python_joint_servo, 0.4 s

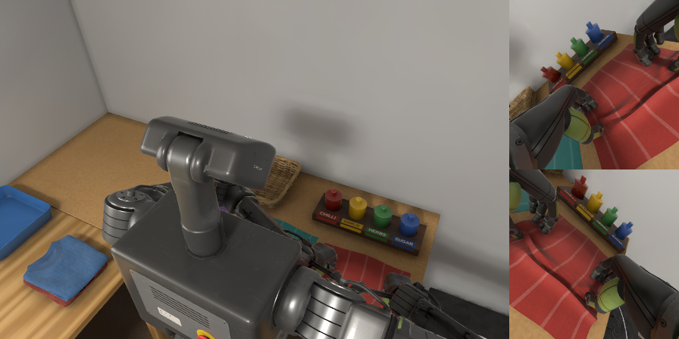R joints 39 87 -78 136 19 -42 69, 330 -281 14, 2 5 -100, 98 20 3, 30, tips 15 28 123, 21 71 125, 4 75 125, -12 71 122, -28 73 109. L joints 64 1 -101 112 23 -97 104, 328 -109 14, 2 -5 -100, -99 14 -3, 35, tips 16 -27 123, 21 -75 125, 4 -79 125, -13 -74 122, -27 -76 109. Torso joints 405. Base. Camera -291 -307 971, 63 41 -66, 50 -86 -5
right.servo_j([0.673, 1.510, -1.367, 2.376, 0.328, -0.729, 1.209])
right.gripper.move(0.030)
right.move_thumb(0.015, 0.028, 0.123)
right.move_index(0.021, 0.071, 0.125)
right.move_middle(0.004, 0.075, 0.125)
right.move_ring(-0.012, 0.071, 0.122)
right.move_little(-0.028, 0.073, 0.109)
left.servo_j([1.110, 0.025, -1.771, 1.955, 0.404, -1.691, 1.816])
left.gripper.move(0.035)
left.move_thumb(0.016, -0.027, 0.123)
left.move_index(0.021, -0.075, 0.125)
left.move_middle(0.004, -0.079, 0.125)
left.move_ring(-0.013, -0.074, 0.122)
left.move_little(-0.027, -0.076, 0.109)
torso.move(0.405)
base.move(0.000, 0.000, 0.000)

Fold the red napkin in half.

right.servo_j([0.669, 1.507, -1.371, 2.369, 0.332, -0.727, 1.208])
right.gripper.move(0.044)
right.move_thumb(0.014, 0.014, 0.124)
right.move_index(0.021, 0.074, 0.125)
right.move_middle(0.004, 0.074, 0.126)
right.move_ring(-0.012, 0.074, 0.121)
right.move_little(-0.028, 0.077, 0.109)
left.servo_j([1.103, 0.025, -1.777, 1.952, 0.407, -1.688, 1.817])
left.gripper.move(0.057)
left.move_thumb(0.015, -0.006, 0.124)
left.move_index(0.021, -0.080, 0.126)
left.move_middle(0.004, -0.080, 0.126)
left.move_ring(-0.013, -0.080, 0.122)
left.move_little(-0.027, -0.082, 0.109)
